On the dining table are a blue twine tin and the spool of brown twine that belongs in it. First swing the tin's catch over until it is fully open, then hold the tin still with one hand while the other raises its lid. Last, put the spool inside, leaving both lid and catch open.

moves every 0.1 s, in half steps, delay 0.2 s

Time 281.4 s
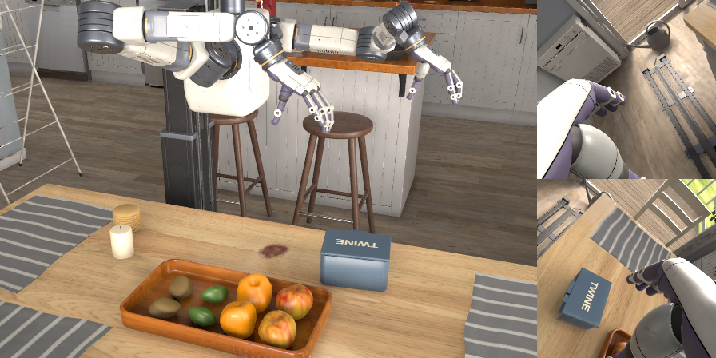C524 R519602557500600500594500466096t515488623i521606624m504606625r487607622l472604602e413554572 L611611636500600500406500534096t515512623i521394624m504394625r487393622l472396602e584593722

hold
R500496500 L500496500
R500484500e500484500 L500484500e500484500
R500466500e500466500 L500466500e500466500
R500452500e500456500 L498452500e500454500
R500448500e500456500 L498448500e500452498
R500450500e500458500 L500450500e500454498
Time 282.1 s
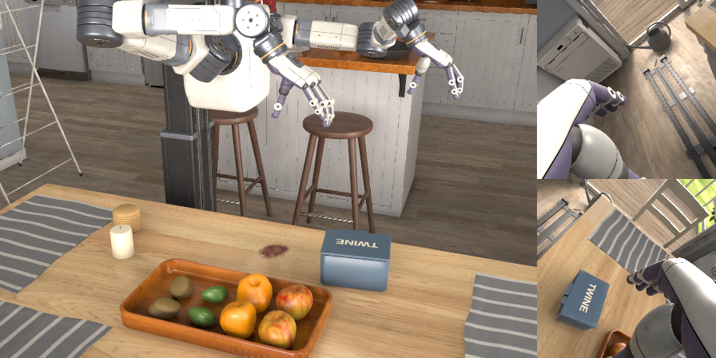C524 R519597557500600500594500466096t515488623i521606624m504606625r487607622l472604602e413551572 L611606636500600500406500534096t515512623i521394624m504394625r487393622l472396602e584590722

R500456500e500458500 L502456500e500458500
R500460500e500458500 L500460500e500460500
R500460500e500458500 L500460500e500460500
R500460500e500458500 L500460500e500458500
R500462500e500460500 L500462500e500460500
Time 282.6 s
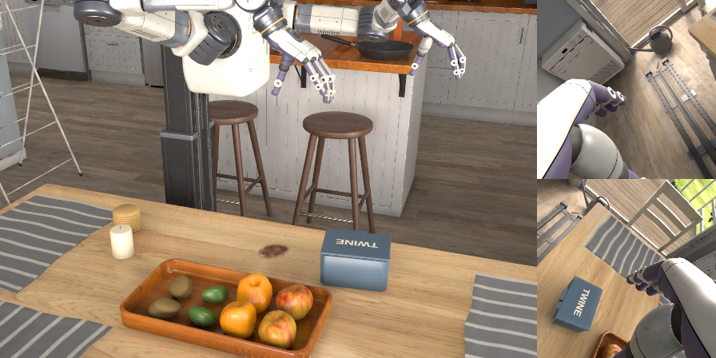C524 R519583557500600500594500466096t515488623i521606624m504606625r487607622l472604602e413537572 L611592636500600500406500534096t515512623i521394624m504394625r487393622l472396602e584575721

R500468500e500460500 L500468500e500464502
R500482500e500470500 L500482500e500476502
R500496500
hold
hold
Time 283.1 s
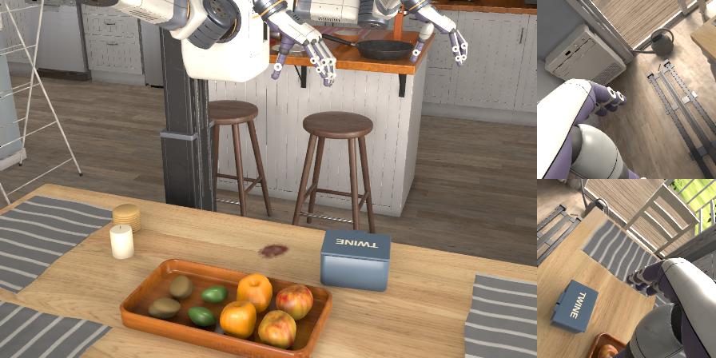C524 R519577557500600500594500466096t515488623i521606624m504606625r487607622l472604602e413529572 L611586636500600500406500534096t515512623i521394624m504394625r487393622l472396602e584568722

hold
hold
B500500496
B501500486
B502500473
B503500461
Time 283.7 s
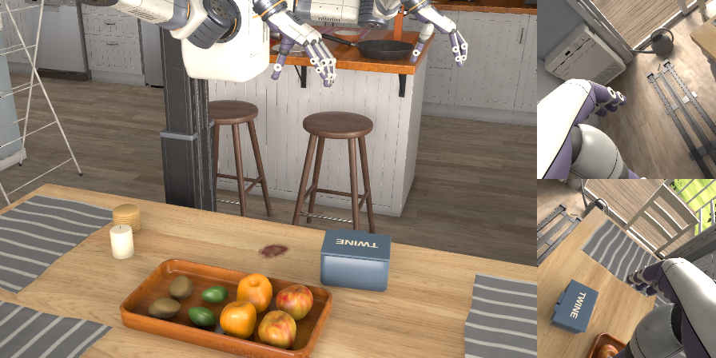C524 R518577556500600500594500465096t515488623i521606624m504606625r487607622l472604602e411529573 L610586635500600500406500535096t515512623i521394624m504394625r487393622l472396602e584568720

B504500450
B505500441
B505501432
B505501427
B506501423
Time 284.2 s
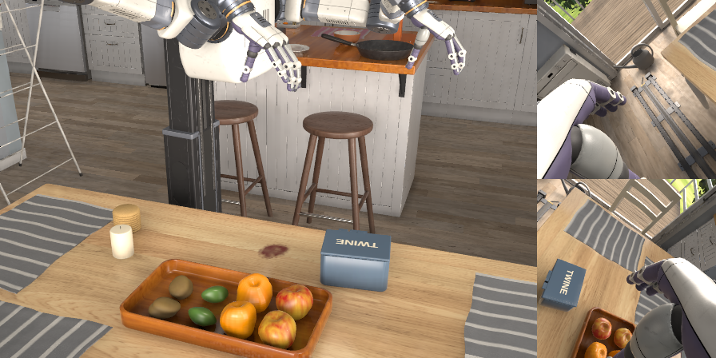C524 R495577548500600500586500449096t515488623i521606624m504606625r487607622l472604602e392529585 L600586609500600500414500550096t515512623i521394624m504394625r487393622l472396602e589568696

B506502422
B506502423
B505502426
B505502432
B504502439
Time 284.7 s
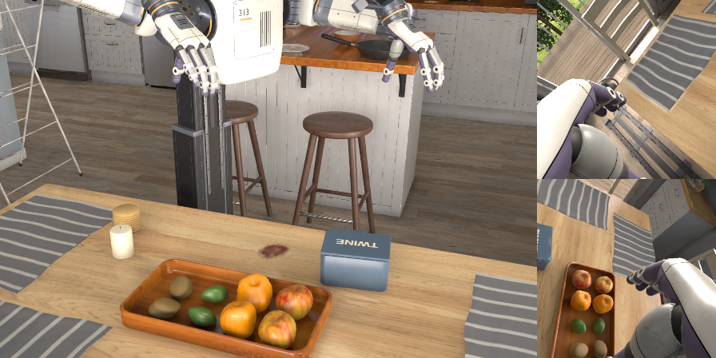C524 R460577545500600500570500429096t515488623i521606624m504606625r487607622l472604602e371529604 L577586577500600500429500571096t515512623i521394624m504394625r487393622l472396602e589568666

B503502448
B503501459
B502501470
B501501483
hold
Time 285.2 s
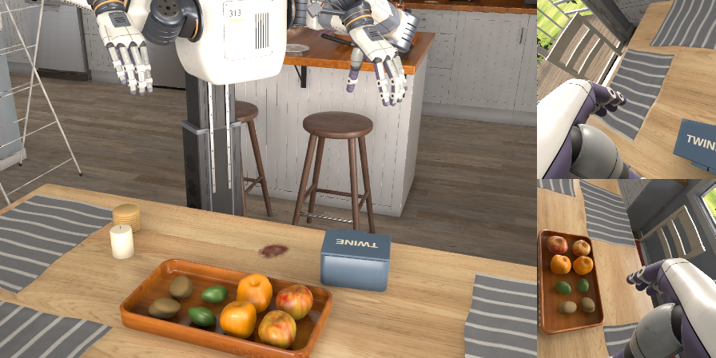C524 R431577549500600500554500416096t515488623i521606624m504606625r487607622l472604602e357529626 L552586556500600500446500584096t515512623i521394624m504394625r487393622l472396602e584568640

hold
B500500500
Li499500500m500504500
Li498500500m500524497r500516501l500505502
Li496500500m501550480r500544493l502529507
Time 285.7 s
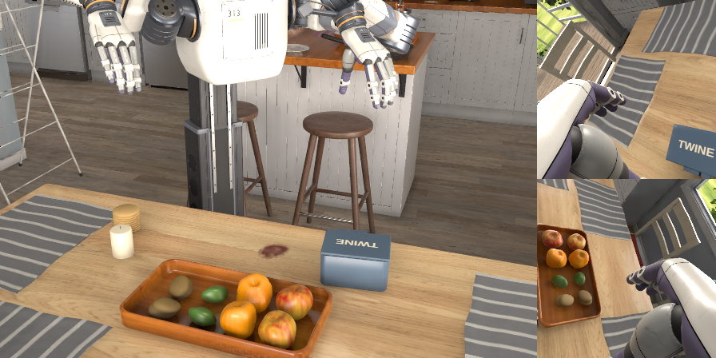C524 R428577551500600500551500414096t515488623i521606624m504606625r487607622l472604602e356529629 L549586553500600500449500586096t515512623i521394624m504394625r487393622l472396602e583568637

Li495500500m502555456r502562465l506558491
Lm502534457r503548448l507558463
Lm501512474r502519457l505532455
Lm500503492r501503481l501507467
Lm500501495
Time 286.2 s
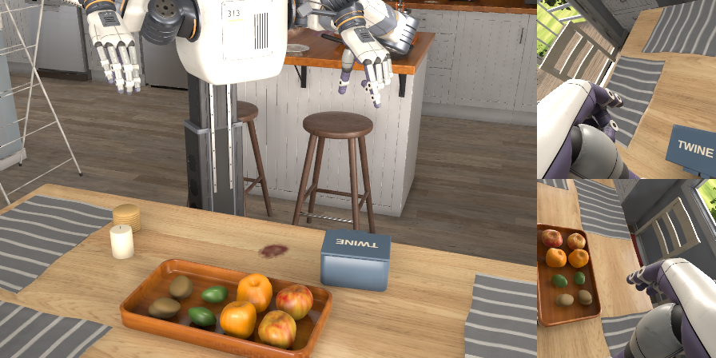C524 R427577551500600500551500414096t515488623i521606624m504606625r487607622l472604602e356529629 L549586553500600500449500586072t515512623i516395624m506454586r489457589l478454593e583568637

Lr500500498
Rt500498499i500503498m500501499 Lr500500496l500500498
Rt500491496i500511495m500507497r500504498l500501499 Lr500500498
Rt500483490i500518489m500514492r500511494l499507495 Lr500500498
Rt500481487i500521485m500520486r500515490l499511492
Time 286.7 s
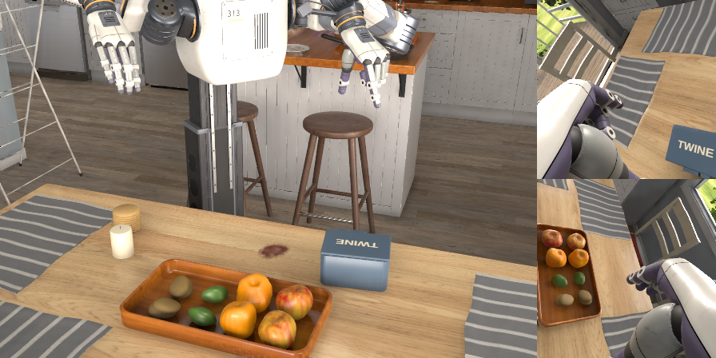C524 R427577551500600500551500414096t515486622i521606624m504607625r487607622l472604602e356529629 L549586553500600500449500586071t515512623i515396624m506456575r490460568l478461560e583568637

Rt502485488m500514489r500516489l498519484
Rt500492492i500508492m500509492r500510492l499514487
Rt499496496i500504496m500505495r500507494l499508492
Rm500503497r500505495l499504495
Rt500502502i500496503m500497503r500497503l501497503 Lt500497501i500503501
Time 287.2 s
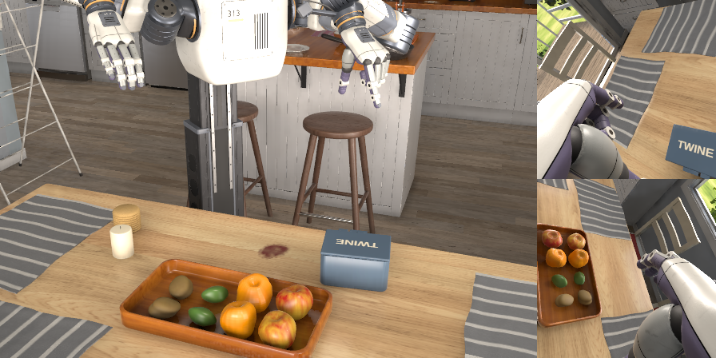C524 R427577551500600500551500414096t516465608i521628609m504627611r487625609l471620589e356529629 L549586553500600500449500586071t515512623i515396624m506456575r490460567l478461560e583568637

R516512500501502496500t500504504i500495504r500495504l501495505 L496508501499496506500t500488501i500512501
R538528499501506492500t500504504i500495504m500495504 L492520501498492514500t500489501i500512501
R566548499502508486500t500505504i500496504m500495504r500496503 L486538500496486527500t500487500i500511499
R589562498503512479500t500504503i500496503r500498502 L482554500493478539500t500489500i500510500
R601572498503514475500t500504503i500497503m500497503 L480566503493468549500t500487500i500511500
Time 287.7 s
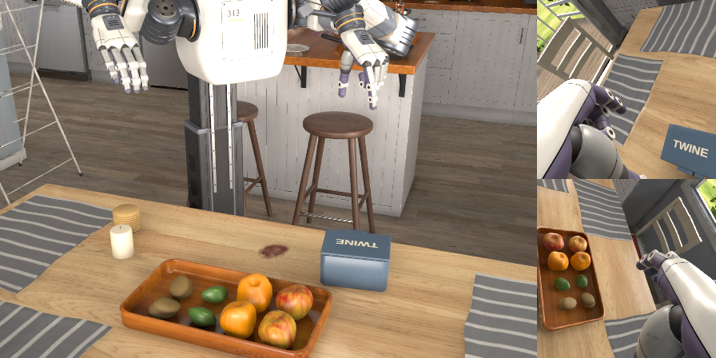C524 R431579551503600500549499413096t515467610i521625611m504626612r487624610l472616594e356530627 L548588554495600499446498584055t515502625i515407626m506456575r490460567l478461560e583570637

R603574498503514475500t500501501i500499501m500499500 L481574507494462557500t500487500i500511500
R601576500504514473500t500505503i500496502m500498501 L484574512494456561500t500494500i500505500m500500499r500500499
R599576499504516471500t500500499i500499501m500499500 L488572516496454563500t499500500i500502500
R599578499504518471500t500504502i500497502m500498501 L496568519498450561500t500498500i500502500e501586552
R599578499504518471500t500499499i500501499m500501500e559694444 L501566520502448558500t500497500e498580557
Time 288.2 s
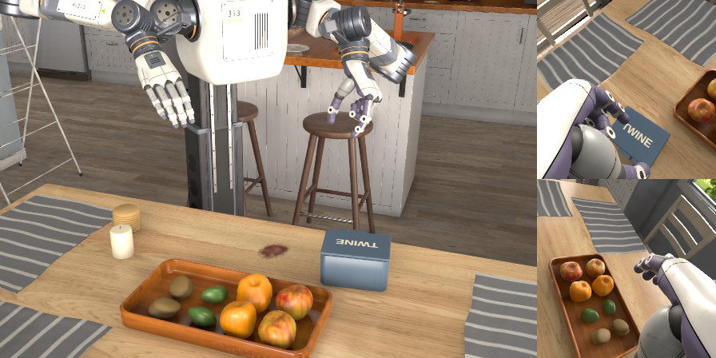C524 R460599550526597502537492407096t515474615i521620615m504621616r487622612l472615594e361556600 L541606555450585483429470563031t515486624i515422626m506456574r490460566l478461560e583596647

R599580499504518469500t500498499i500501499m500501500e564666469 L509564525504448558500t501498500i500503500
R599582499502518467500 L516566528506448556500t501487498i501514498m500500498r500500498l501500499
R595588501504520467500 L523568533507446554500t500499500i499500500m500500501r500500501l501500500
R593588500503520465500 L525566537509444553500m500500501r500500501
R589590498505522463500 L529572538511442551500i499493501r500500501
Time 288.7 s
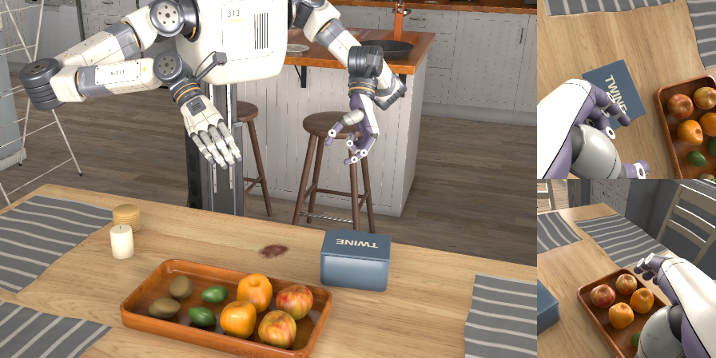C524 R484618549550587500520488403096t515474614i521620615m504621616r487622612l472615594e374594592 L541621559428555458431434532025t515482624i516427625m506456573r490460565l479461559e582613659

R587594500505524459500 L534582540513442549500t500502500
R581596499504526457500 L533594538512442547500i500499500
R577602500506528453500e594612612 L533604534514442545500e459550572
R564598499505528451500 L528610525513448539500
R552594499506526453500 L524608515512456533500
